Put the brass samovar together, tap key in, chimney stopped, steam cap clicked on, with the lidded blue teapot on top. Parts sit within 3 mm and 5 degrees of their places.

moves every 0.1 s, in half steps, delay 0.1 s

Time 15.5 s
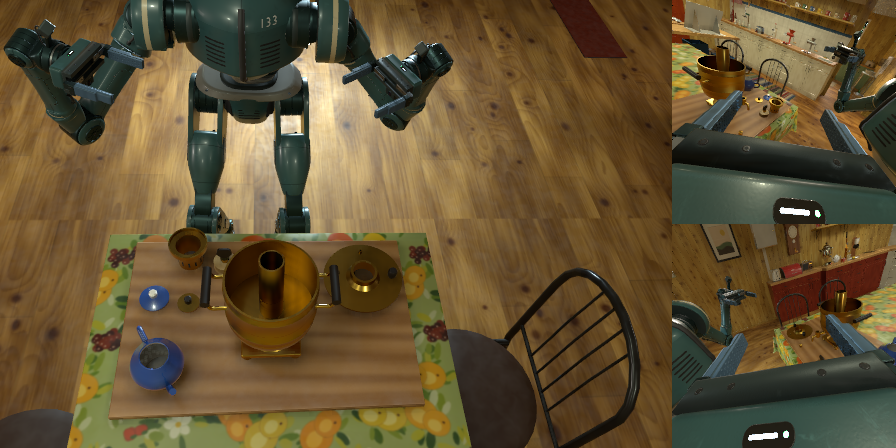C552 R414690479596507473474497404110e363757516 L529704496418509443443496582110e565765559

hold
R500494500 L500494500
R500482500e500482500 L500480500e500482500
R500464500e500464500 L500464500e500464500
R500452500e498452498 L500452500e502452498
R500450500e497452495 L500452500e506452497
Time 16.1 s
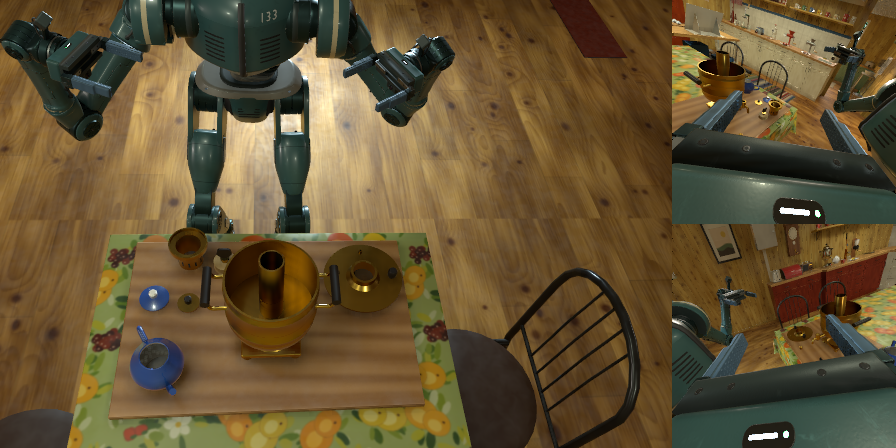C552 R414683479596507473474497404110e363750516 L529697496418509443443496582110e566759559

R500454500e498454498 L500454500e504454499
R500458500e500458500 L500458500e498458500
R500468500e505466507 L500468500e491464505
R500484500e505482509 L500484500e489480507
hold
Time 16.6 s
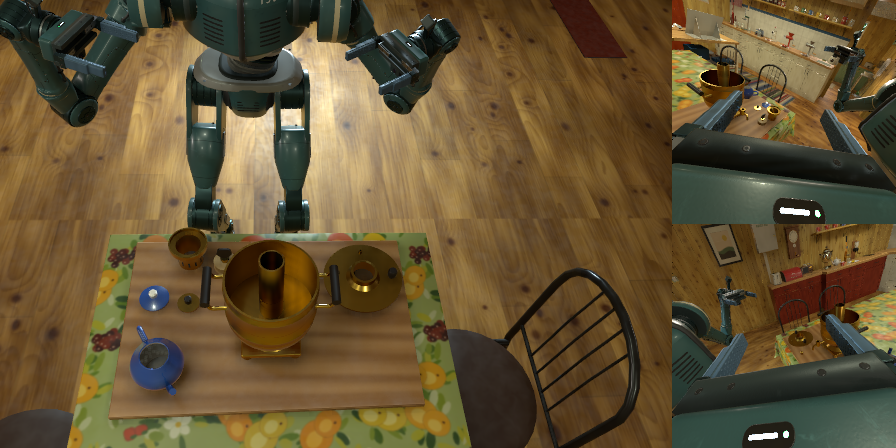C552 R413674479596507473474497404110e363741516 L529688496418509443443496582110e566750559

hold
hold
hold
hold
B503503499
B509509497
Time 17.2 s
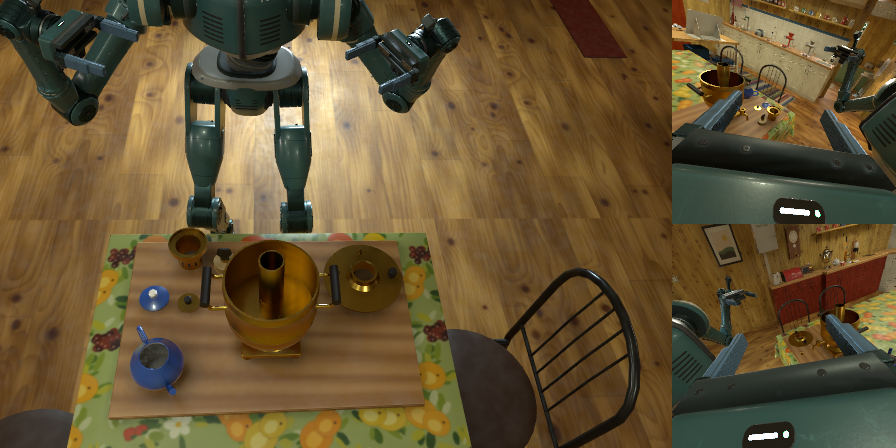C552 R414674479596507473474497404110e363741517 L529688496418509443443495582110e565749559

B516515495
B522521493
B528527492
B532531490
B535534489
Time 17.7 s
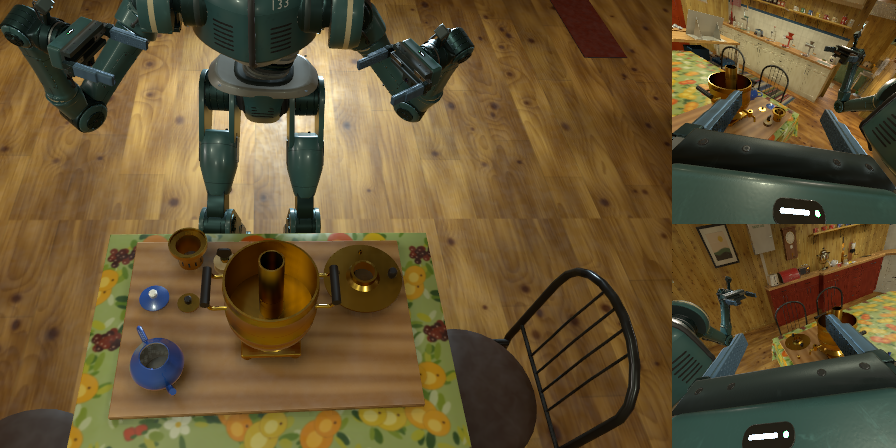C552 R420674471596507471472497404110e371741510 L536688486417509445444496583110e574749549

B537535489
B537535489
B535533489
B532531490
B528527491
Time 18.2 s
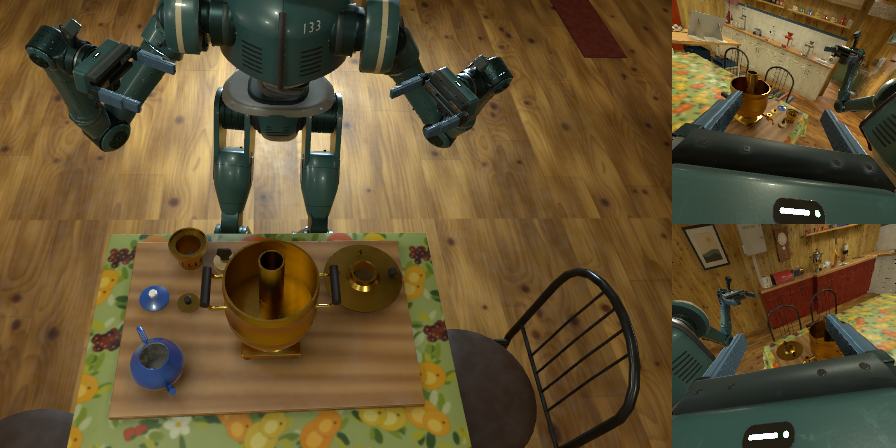C552 R437674453594507467467497406110e391741493 L554688463415509449448495585110e595749522

B522522493
B516516495
B510510497
hold
hold
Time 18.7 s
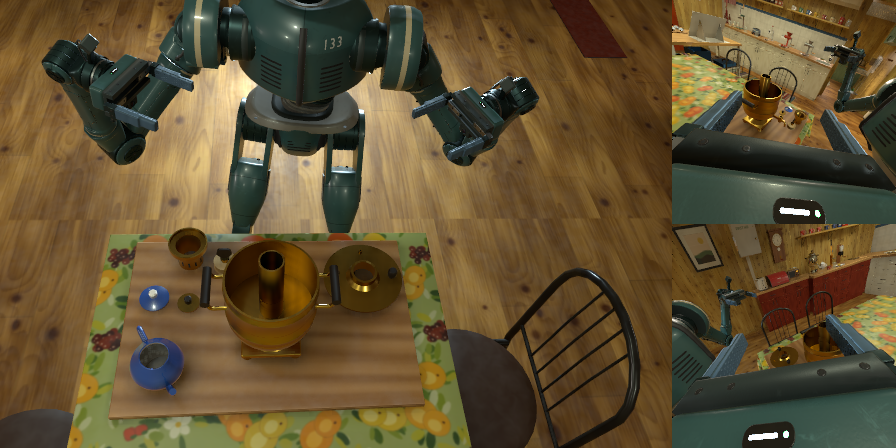C552 R445674445594507465466497406110e398741487 L561688452414509450450495586110e603749512

hold
hold
hold
R503512496504504503460 L497512494505498497466
R503526492509508505460 L491528489509494491500
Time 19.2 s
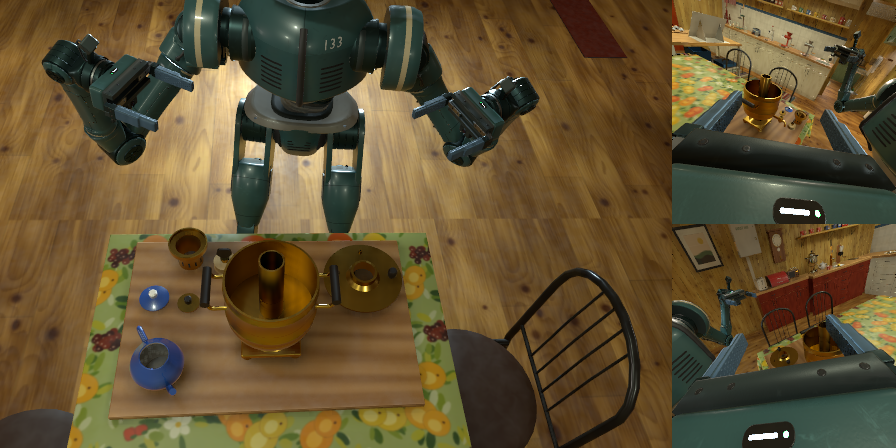C552 R444674445593508465465497406110e397741487 L561688452414510450450495586110e603749513

R506544487515514510460 L487548480514492486500
R508560483520518515460 L483562473519488480500
R511570479522522517460 L482572469521486479500
R511572479524524517460 L482578469523486477500
R513574480524524517500e492508527 L482580469524486475500
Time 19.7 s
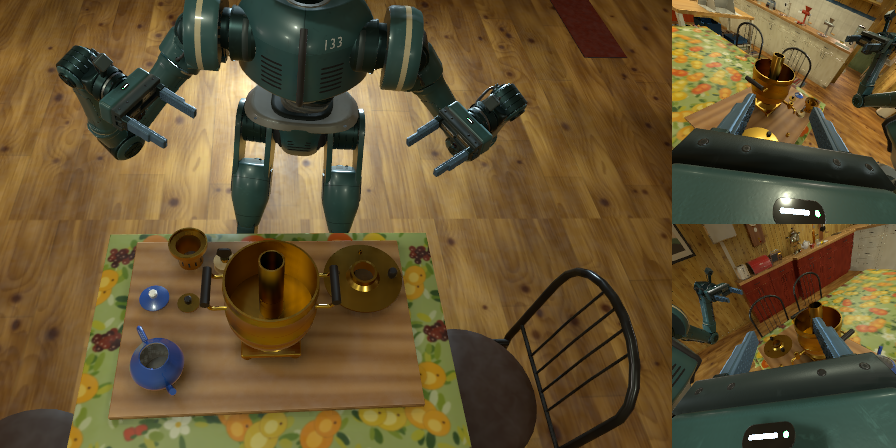C552 R446686441587522455453505412073e395743494 L557701447420528446442491581076e604748517

R513574482524524517500e495506524 L482580469524484475500
R512574484524524517500e493502521 L480578471523484477500
R512572486526522518500e490498517 L480578473523484477500e516482488
R512572486526522518500e490496511 L479576475523484477500e515482478
R512574487524524517500e493496505 L479578477523484477500e510482469
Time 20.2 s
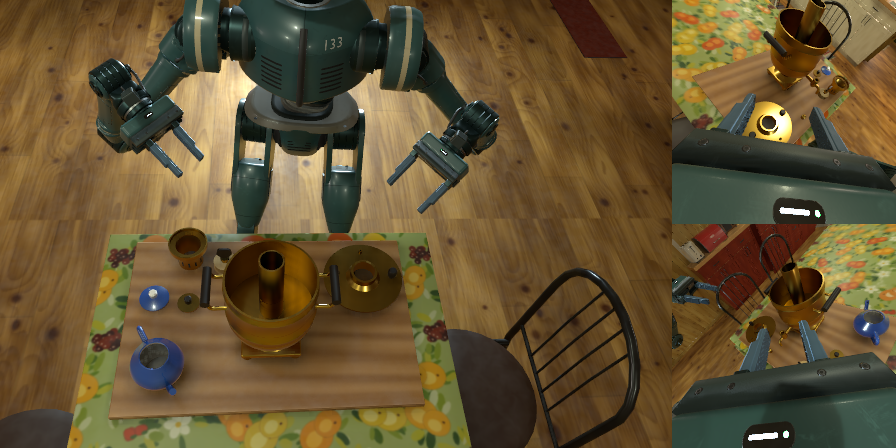C552 R450707437569548446432515428042e393744501 L551724438439558446428488569076e610742516

R513572492524524517500e496498501 L479576479523484477500e507486461
R513572492524524517500e499496494 L478576481523484477500e499492451
R513572492524522517500e504498486 L478576483524486475500e487500446
R515572496524522517500 L478578485526486475500e475510444
R514570498524524517500 L478578487525484477500e465516447
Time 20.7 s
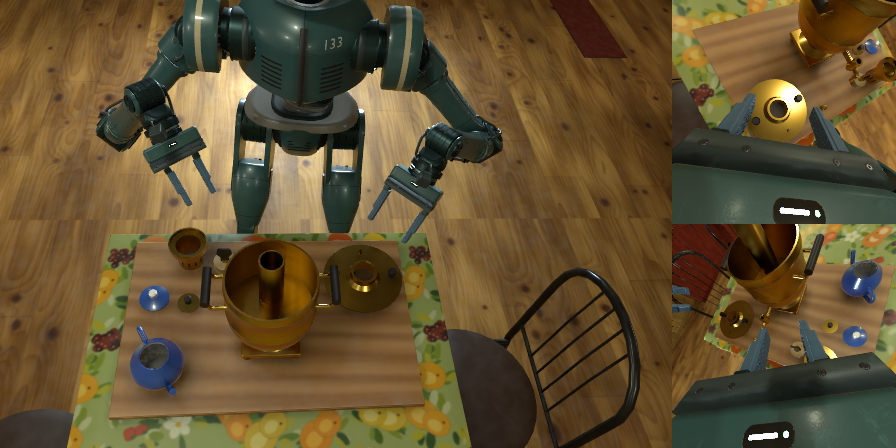C552 R453725434549568446418516446042e392744500 L546742434458578453419491558076e610741506

R514572500524524517500e508494475 L477578491523484477500e458520452
R514570500524522517500e494482471 L481574493523486479500
R512570502524522517500e491474466 L482570496521488481500e469508463
R512570502524524517500e497474463 L490556499516490484500e490492470
R512570504524524517500e503478462 L498538500512494489500e503484478
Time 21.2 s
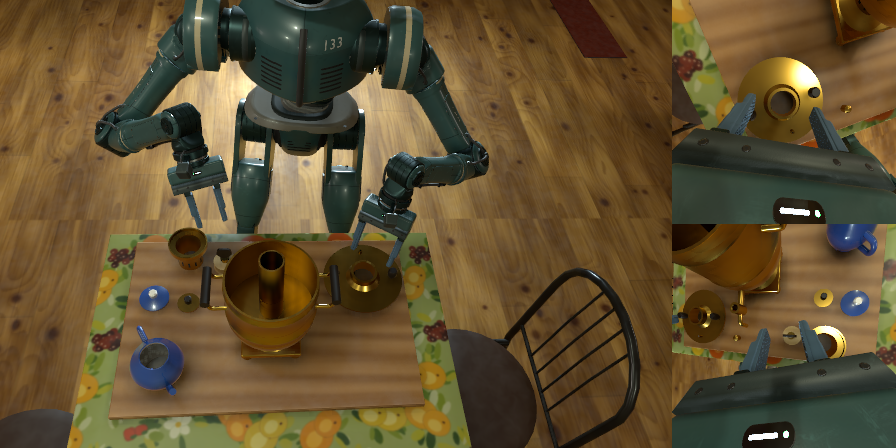C552 R457744434526585454406511467042e393742493 L540762431481593468411497545076e601745494

R509568505524522517500e507480463 L502518500507496495500e506488489
R507564505522520515500e509482465
R505550505516516512500e508486473
R501534504511510508500e506494485
R500516502508506503500e503498492
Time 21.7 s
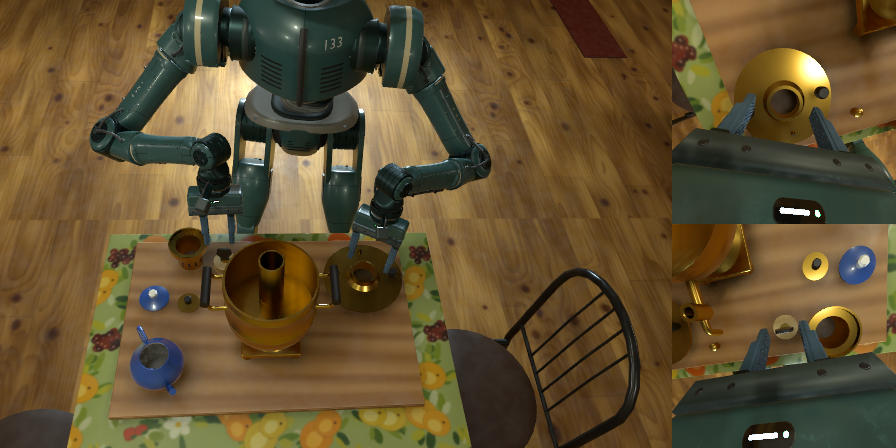C552 R459761435505595469401501488042e395737484 L540767431487595473409500542076e601742491

hold
R502500500500500500500
hold
hold
hold
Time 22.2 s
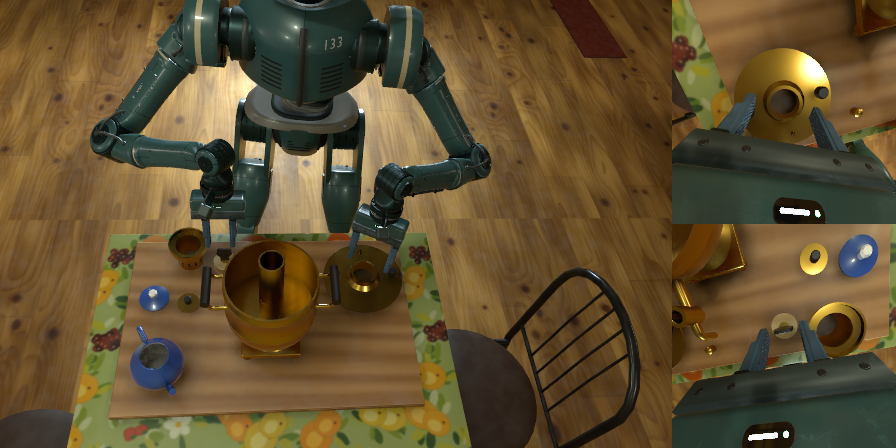C552 R459763436503596471400500490042e396736483 L540767431487595473409500542076e601742491

hold
R504510503500500502500e497494495
R507524505499500506500e493486491
R505534505e491484493
R504536503499500504500e491486495
R502536502
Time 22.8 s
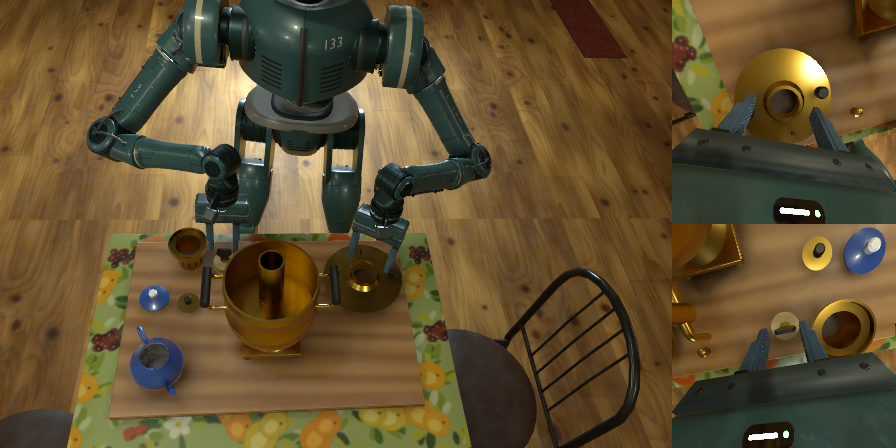C552 R461768437500596471401497490042e395734482 L540767431487595473409500542076e601742491

R500530500
R500526500
R500518500
R500510500 L500502500
hold
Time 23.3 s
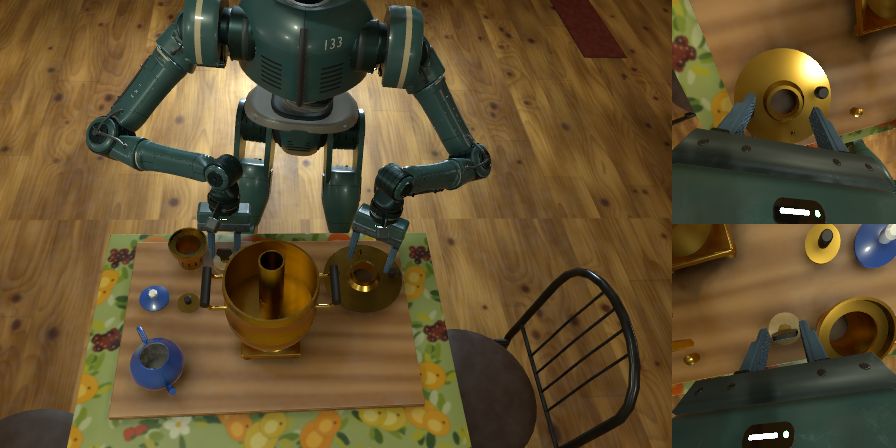C552 R461775437499596471401496490042e394735483 L540767431487595473409500542076e601743491

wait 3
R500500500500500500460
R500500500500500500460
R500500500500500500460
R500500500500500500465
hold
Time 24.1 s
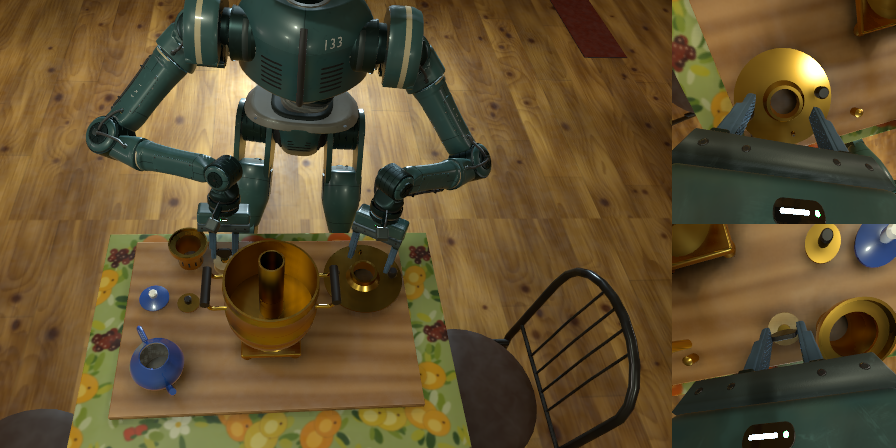C552 R461775437499596471401496490034e394735483 L540768431487595473409500542076e601743491

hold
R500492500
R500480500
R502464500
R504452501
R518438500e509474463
